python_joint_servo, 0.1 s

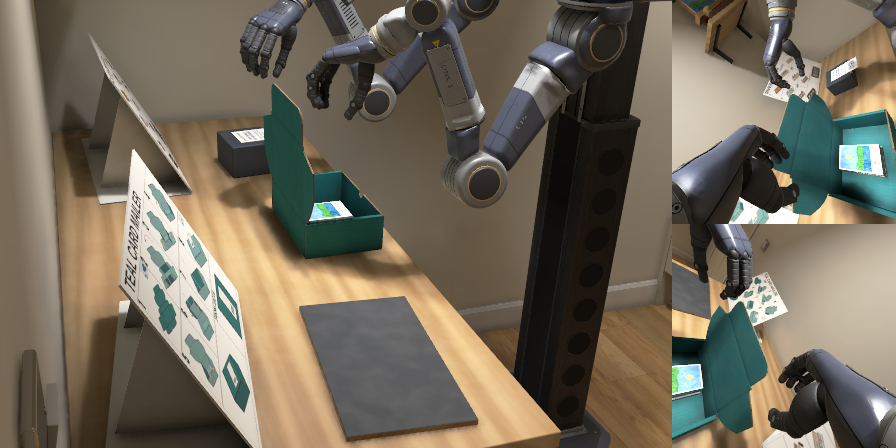R joints 6 47 0 104 32 -106 -28, 538 -147 1125, 25 7 -97, 72 66 23, 38, tips 15 20 124, 21 73 125, 4 74 125, -13 73 122, -27 74 109. L joints 3 44 -9 114 32 -110 -24, 482 91 1121, 26 0 -96, -61 77 -17, 37, tips 15 -21 124, 21 -73 125, 4 -73 125, -13 -73 122, -27 -75 110. Torso joints 630. Base. Camera 940 1387 1544, -30 -85 -43, -95 32 3
right.servo_j([0.109, 0.821, -0.001, 1.813, 0.566, -1.847, -0.494])
right.gripper.move(0.038)
right.move_thumb(0.015, 0.020, 0.124)
right.move_index(0.021, 0.073, 0.125)
right.move_middle(0.004, 0.074, 0.125)
right.move_ring(-0.013, 0.073, 0.122)
right.move_little(-0.027, 0.074, 0.109)
left.servo_j([0.056, 0.771, -0.154, 1.998, 0.562, -1.928, -0.424])
left.gripper.move(0.037)
left.move_thumb(0.015, -0.021, 0.124)
left.move_index(0.021, -0.073, 0.125)
left.move_middle(0.004, -0.073, 0.125)
left.move_ring(-0.013, -0.073, 0.122)
left.move_little(-0.027, -0.075, 0.110)
torso.move(0.630)
base.move(0.000, 0.000, 0.000)

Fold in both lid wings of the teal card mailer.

right.servo_j([0.100, 0.818, 0.017, 1.790, 0.512, -1.845, -0.384])
right.gripper.move(0.032)
right.move_thumb(0.015, 0.025, 0.124)
right.move_index(0.021, 0.071, 0.125)
right.move_middle(0.004, 0.072, 0.125)
right.move_ring(-0.013, 0.072, 0.122)
right.move_little(-0.027, 0.075, 0.110)
left.servo_j([0.046, 0.825, -0.120, 1.927, 0.525, -1.937, -0.311])
left.gripper.move(0.031)
left.move_thumb(0.015, -0.027, 0.123)
left.move_index(0.021, -0.069, 0.125)
left.move_middle(0.004, -0.071, 0.125)
left.move_ring(-0.013, -0.072, 0.122)
left.move_little(-0.027, -0.075, 0.109)
